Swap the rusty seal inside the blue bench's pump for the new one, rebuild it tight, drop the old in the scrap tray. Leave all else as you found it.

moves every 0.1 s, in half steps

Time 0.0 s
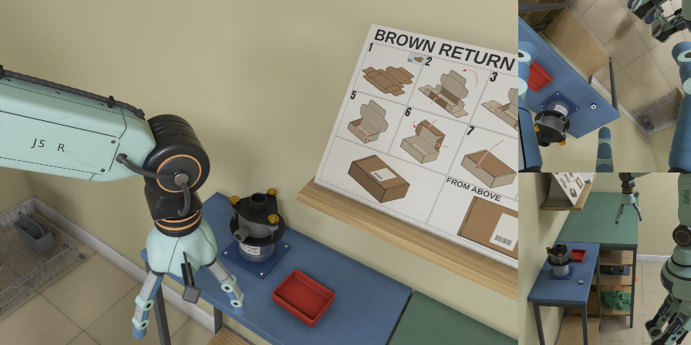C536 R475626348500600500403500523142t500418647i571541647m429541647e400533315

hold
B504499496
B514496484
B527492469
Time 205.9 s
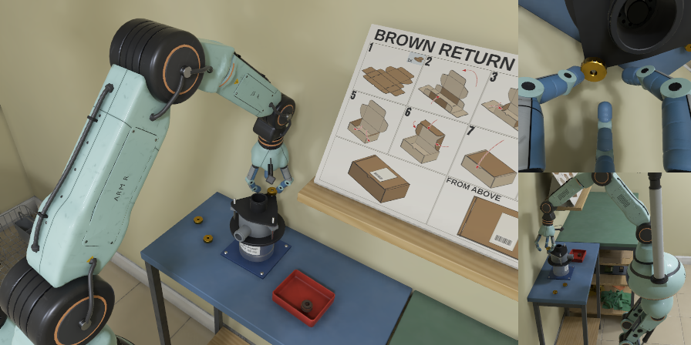C536 R510662461501598520413491549047t500466648i526515647m474516647e464552391

R478502466
R468500479t500505499
R464500496t500508498
R462500507t500509498
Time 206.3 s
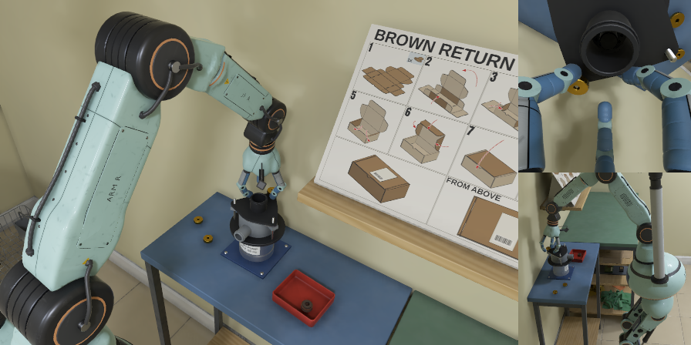C536 R504662457501598519414491550048t500464648i526515647m474516647e461549388

R463500517t500511497
R475500531t500510498
R495502541t500502500
R519502541t500497501
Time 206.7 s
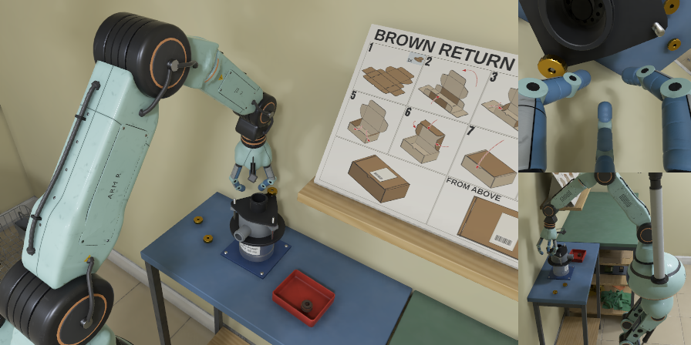C536 R500662464501598519414491549042t500474646i526515647m474516647e459550391

R542500534
R546500509
R534500480
R518498466t500499500
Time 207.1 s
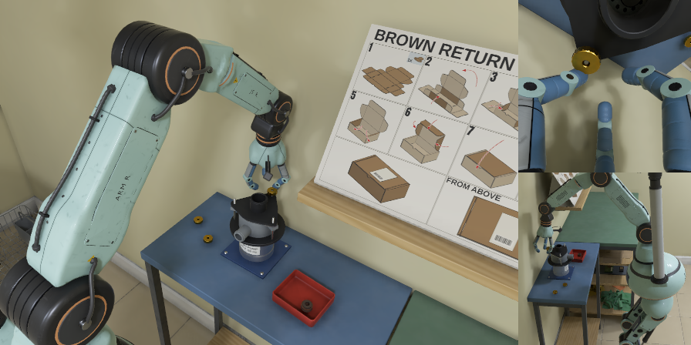C536 R509662464501598519413491549043t500471646i526515647m474516647e464554393

R506498465
R492502464
R478502466
R467500481t500505499
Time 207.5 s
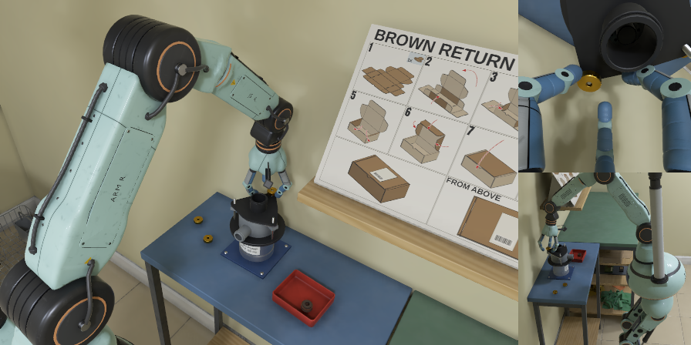C536 R507662457501598520413491549048t500464648i526515647m474516647e462551389

R464500496t500507499
R462500507t500509498
R463502517t500511498
R475502531t500510498
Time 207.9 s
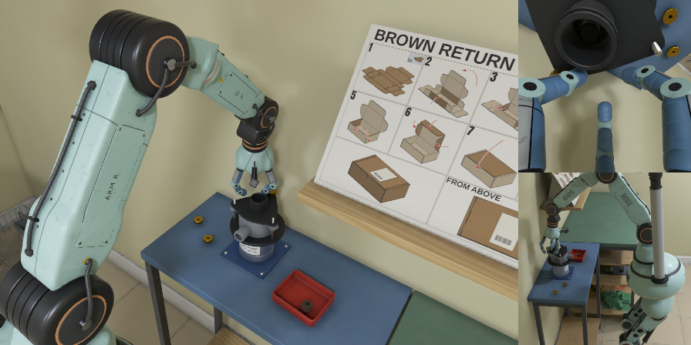C536 R500662459501598519414491550043t500472646i526515647m474516647e459549388

R494502542t500502500
R504500532t500497501
R502500514
R499500502
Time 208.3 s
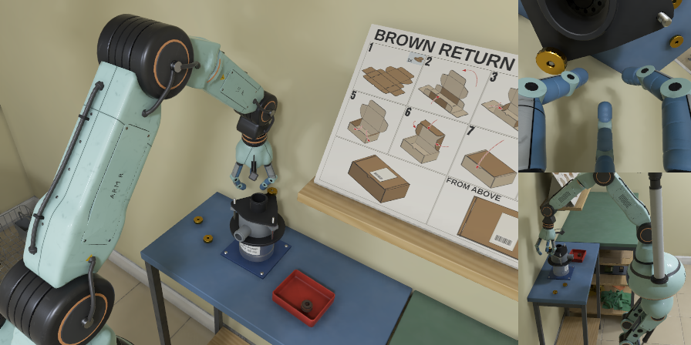C536 R500662465501598519414491549044t500471647i526515647m474516647e460551392

hold
hold
R519500509
R541498518
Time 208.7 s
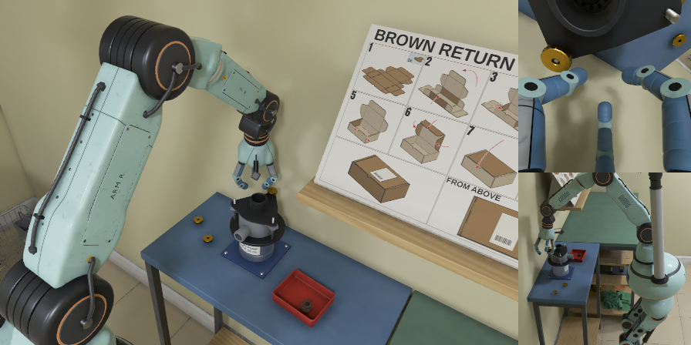C536 R502662466501598519413491549044t500471647i526515647m474516647e460552392

R545500506
R533502482
R519500467
R506498465
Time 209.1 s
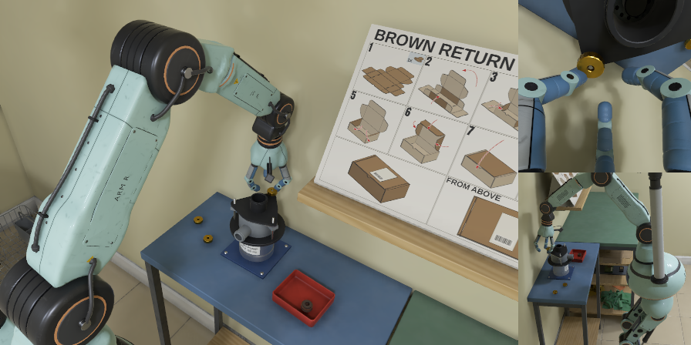C536 R509662463501598520413491549045t500469647i526515647m474516647e464553392

R492500464
R478502466t500502499
R468500479t500505498
R464500496t500507498
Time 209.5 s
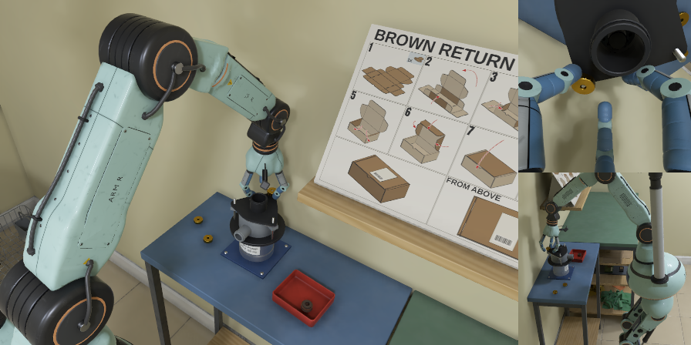C536 R505662457501598520413491549049t500463648i526515647m474516647e462550388

R462500507t500509497
R464500516t500511497
R475500531t500510497
R494502542t500502500
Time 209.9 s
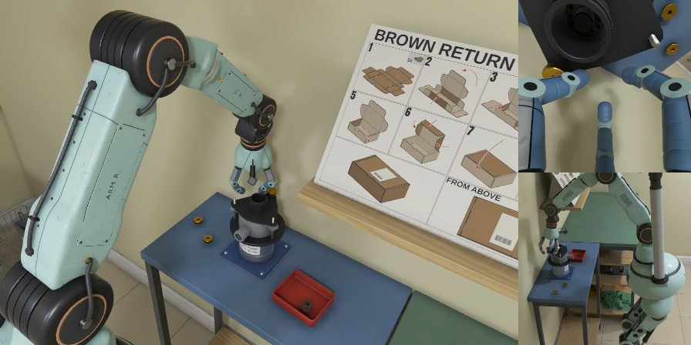C536 R499662460501598519414491550042t500473645i526515647m474516647e459549389

R519502541t500497501
R544500532t500496502
R546500509
R533500482
